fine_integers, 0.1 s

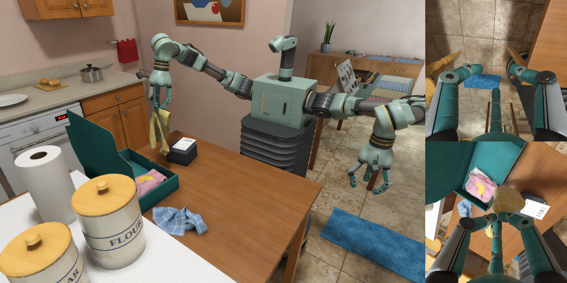R 588 -304 327, 25 -2 -97, -97 3 -25, 3, tips 0 -7 145, 9 7 147, -8 7 147. L 413 469 181, 0 0 -100, 57 -82 0, 55, tips 0 36 147, 31 -18 146, -31 -18 146. Base. Camera 1215 463 710, -69 -53 -50, -61 80 -1
58777,-30435,32732,-20624,21293,-2770,330,0,-653,14533,909,713,14713,-793,743,14666,41281,46891,18118,-29972,-9371,-20,5531,0,3589,14664,3069,-1758,14645,-3092,-1786,14631,0,0,0

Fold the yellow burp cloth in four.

57013,-24770,32711,-20751,21465,-2169,0,0,-104,14237,873,496,14661,-824,485,14635,41307,46907,18098,-29960,-9398,-27,5602,0,3571,14683,3094,-1819,14657,-3107,-1784,14626,5,1,-4
